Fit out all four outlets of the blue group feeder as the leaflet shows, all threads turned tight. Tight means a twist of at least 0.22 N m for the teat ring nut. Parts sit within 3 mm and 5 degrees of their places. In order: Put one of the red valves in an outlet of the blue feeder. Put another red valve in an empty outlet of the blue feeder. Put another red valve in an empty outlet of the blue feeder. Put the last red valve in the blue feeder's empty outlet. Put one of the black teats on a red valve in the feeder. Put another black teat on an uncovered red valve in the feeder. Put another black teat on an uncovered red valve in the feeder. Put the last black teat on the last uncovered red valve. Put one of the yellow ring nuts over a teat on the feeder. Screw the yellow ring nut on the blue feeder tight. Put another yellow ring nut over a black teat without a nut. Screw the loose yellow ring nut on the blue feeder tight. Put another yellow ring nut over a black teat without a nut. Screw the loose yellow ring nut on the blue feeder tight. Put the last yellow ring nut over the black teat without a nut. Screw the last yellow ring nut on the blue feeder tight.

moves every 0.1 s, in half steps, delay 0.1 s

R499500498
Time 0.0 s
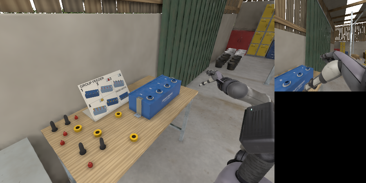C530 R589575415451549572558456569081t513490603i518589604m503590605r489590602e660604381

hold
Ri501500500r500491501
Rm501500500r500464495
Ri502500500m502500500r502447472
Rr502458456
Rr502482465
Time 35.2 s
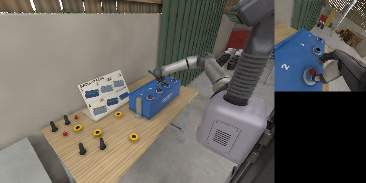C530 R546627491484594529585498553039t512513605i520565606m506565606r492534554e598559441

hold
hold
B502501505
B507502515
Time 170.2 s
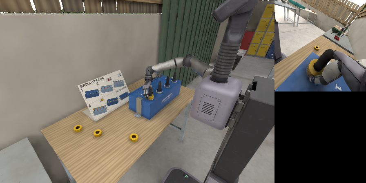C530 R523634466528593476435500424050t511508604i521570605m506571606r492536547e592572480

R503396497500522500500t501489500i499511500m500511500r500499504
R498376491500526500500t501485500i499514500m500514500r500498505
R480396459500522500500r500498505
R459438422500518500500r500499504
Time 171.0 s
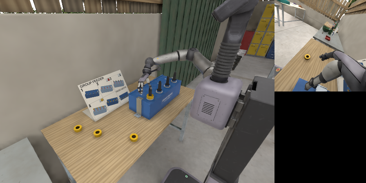C530 R512614447523593471421500439081t512492604i520586605m506586606r492534555e593560478

R434566375498506501500
R435576379498506501500
R439588386
R443598396500504500500
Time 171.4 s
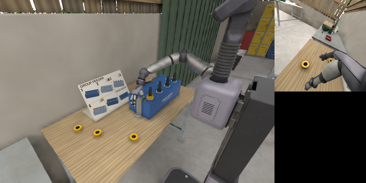C530 R500626426522593470419500442081t512492604i520586605m506586606r492534556e578561473

R451606410501504502500
R459610425501504502500
R469608442500504503500
R478602459
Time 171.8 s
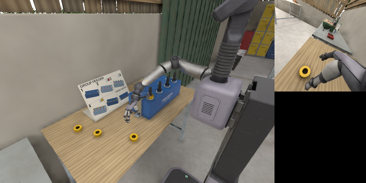C530 R492645410521593469417500444081t512492604i520586605m506586606r492534556e563570465

R488590474
R494578484501502502500
R498562491
R498546494
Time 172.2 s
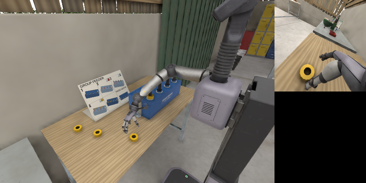C530 R489661406520593469417500445081t512492604i520586605m506586606r492534556e557582460

R500526497
hold
R502502499
hold
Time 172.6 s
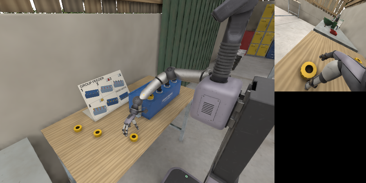C530 R489665405520593469417500445081t512492604i520586605m506586606r492534556e556586459

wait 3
R505514490t501506501i500497500m500496500
R508528485
R513536481t500505500i500497500m500496500
R511534482i500496500m500496500
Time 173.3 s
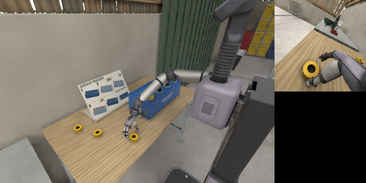C530 R490669404520593469417500445072t513498605i520583606m506583606r492534556e556588458

R510530487t500502500m500496500
R505524490t500504500i500497500m500496500
R502514496i500497500m500496500
Ri500497500m500495500
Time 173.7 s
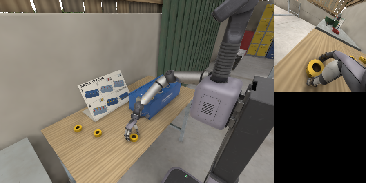C530 R491674402520593469417500445064t513501605i520578606m506578606r492534556e556591457

Rt500503500i500497500m500495500
R502500499t500503500i500497500m500495500
Rt500503500i500497500m500495500
Rt500503500i500497500m500495500
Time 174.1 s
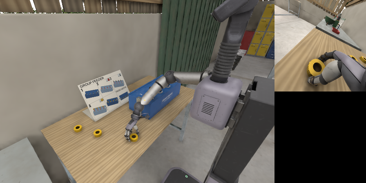C530 R491674402520593469417499445056t513505605i520574606m506573606r492534556e556592457

Rt500503500i500497500m500495500
Rt500503500i500497500m500495500
Rt500503500i500497500m500495500
Rt500499500i500496500m499500500
Ri500496500
Ri500496500
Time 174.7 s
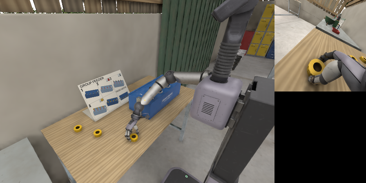C530 R492674402520593469417499445050t513506605i520569606m506568606r492534556e556592457

Rt500504500i500500499m500497500
Rt501511500i500498500m500494499r500500498
Rt501518498i500495499m500491498
Rt501517498i499492499r500500497
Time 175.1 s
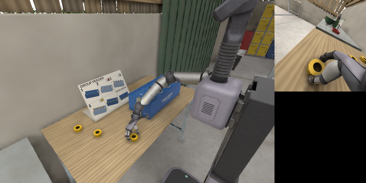C530 R492674402520593469417499445048t513508605i520568605m506568605r492534555e556592457

Rt500517498i499490499m499489498
Rr500500498
Rr500500498
R500494500r500500498
R500468500
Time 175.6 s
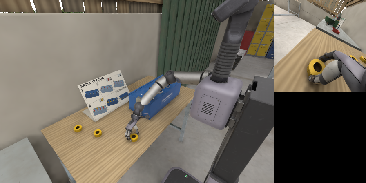C530 R492674402520593469417499445046t513509605i520567605m505567605r492534551e556592457

R500432500500502500500t501518498m500490498r500500498
R504392505500504500500
R509366513500506500500
R517352525499508498500i499492499r500501498
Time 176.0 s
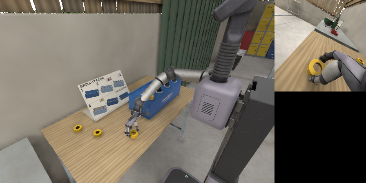C530 R491664402519593469416499446046t513508605i520567605m505567605r492534549e556583459

R524352537499510498500
R533356551499510498500
R539364561500510500500
R548374575500512500500t500518498r500501499
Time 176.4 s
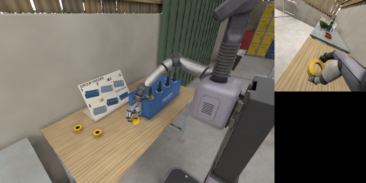C530 R495638409518593468413500451046t513508605i519567605m505567605r492535547e565563465

R553384586500514500500
R559396597499514498500
R564408606499516498500
R568422613500516497500
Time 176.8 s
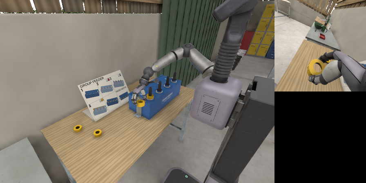C530 R504617424515593466409499458046t513508605i519567605m505567605r492536547e584551472

R572434617502516499500
R576444622502516499500
R577456626500518500500
R577468629500518500500
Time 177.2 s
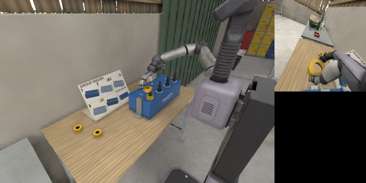C530 R515605442512593465406499467046t513508605i519567605m505567605r492536546e605549475

R578480631502518499500
R575490628500518497500
R573500622500518497500
R565512610502518499500
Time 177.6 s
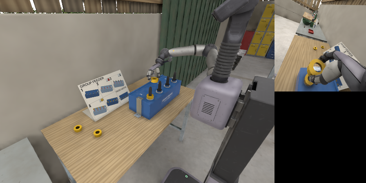C530 R531600468507593463402499479046t513508605i519567605m505567605r492536546e622554476

R558522595502516499500
R547528576502514499500
R538534560502512499500
R524536540502510499500
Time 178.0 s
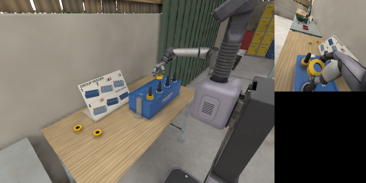C530 R541603485504593463401499489046t513508605i519567605m505567605r492536546e630559476

R514534522502508499500
R505522509
hold
hold
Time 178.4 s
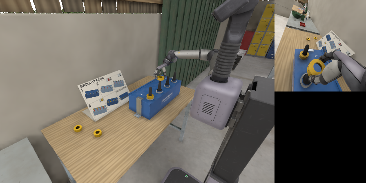C530 R545609491502593463400500494046t513508605i519567605m505567605r492536546e632562476

hold
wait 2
Rt499518497m501490497
hold
hold
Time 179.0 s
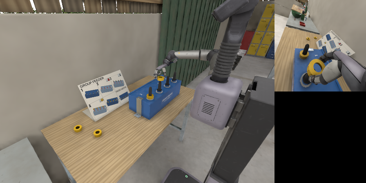C530 R545609491502593463400500494046t512508605i519567605m505567605r492536546e632562476

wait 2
R499500498
Rt502518498m500491498
hold
R499498498
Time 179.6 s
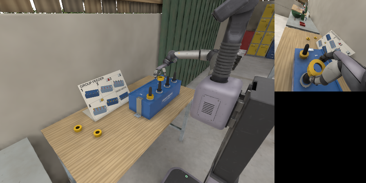C530 R545609491502593463400500494046t511508604i520567605m506567605r492536546e632562476

hold
hold
R499508496
R498520494502500499500
R496534493
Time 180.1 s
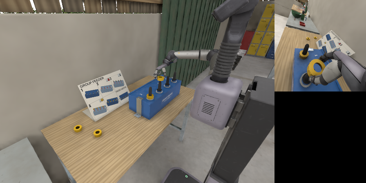C530 R545609491502593463400500494046t512508604i520567605m506567605r492536546e631562476

R495542494502500499500
R496546495502500499500t503518498
R497548497
R499546498
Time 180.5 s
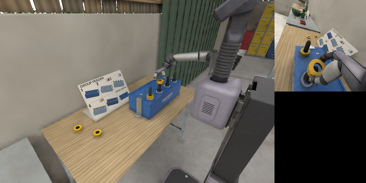C530 R544616491503593464400501494046t512508604i520567605m506566605r492536546e630563476

R500542497
R499538498
R500536497
R499532498
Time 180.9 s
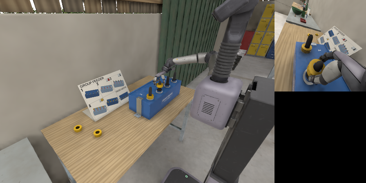C530 R544624491503593464400501494046t513508604i520567605m506566605r492536546e629565477

R500528497
R500524497
R499520498
R499516498
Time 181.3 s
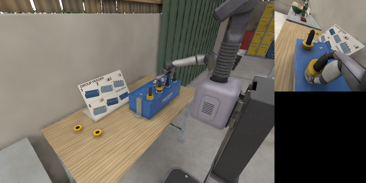C530 R544630491503593464400501494046t513508604i520567605m506566605r492536546e628567478

R499514498
hold
hold
Rt500519498m499492499
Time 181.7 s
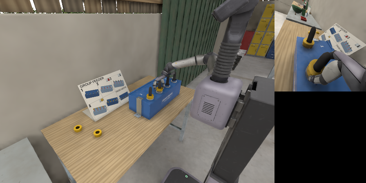C530 R544633491503593464400501494046t514508604i520566605m506566605r492536546e628567478

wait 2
R499500498502502499500t500509499i500497499m500496499
R499500498502506499500t501500500i501500500m501500500
R499500498499508498500t500499500i500502500m500501500
R499500498499504498500t500498500i499503500m500503500
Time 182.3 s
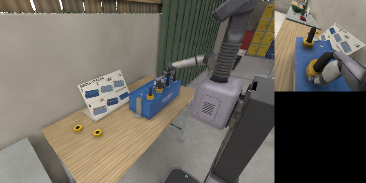C530 R544633491502594465400501496047t513506604i520566605m506566605r492536546e628567478

R499498498500484500500t500497500i499504500m500504500
R497498497500458500500t500496500i500506500m500507500r500499502
R495498497500430500500t500498500r500499504
R493498498497408500500t500501500r500498505
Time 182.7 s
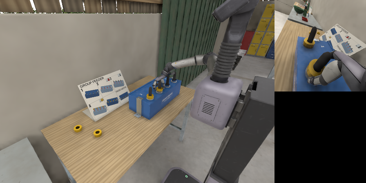C530 R544633491506593465401501488056t513503604i519571605m506571605r492535547e626567479

R492498497496390501500m499501500r500499505e378524515
R492498494496378501500i500501500r500500505e368532506
R495500491497372500500
R498498489499370498500r500500502
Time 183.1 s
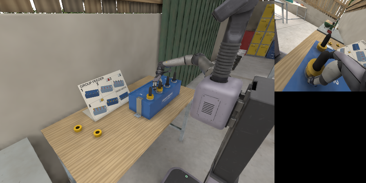C530 R544633491526593473427500431058t513504604i520574605m505574605r492534553e606570481

R500496487499370498500
R501496489500370500500
R502496490500370500500
R503496492500370500500e454468477
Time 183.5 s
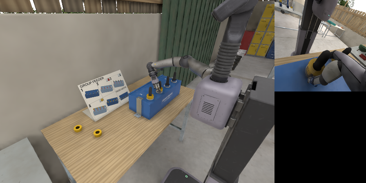C530 R544633490537593499499500400058t513504604i520574605m505574605r492534555e585572478

R505496490500370500500e464444476
R506498492500370500500e485434479
R508498493500370500500
R509498495500370500500
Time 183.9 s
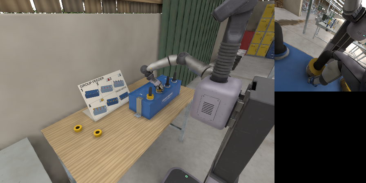C530 R544633490526593526572500430058t513504604i520574605m505574605r492534555e578564474

R509498498500370500500
R509498498500370500500
R507498499500370500500
R507498499500370500500
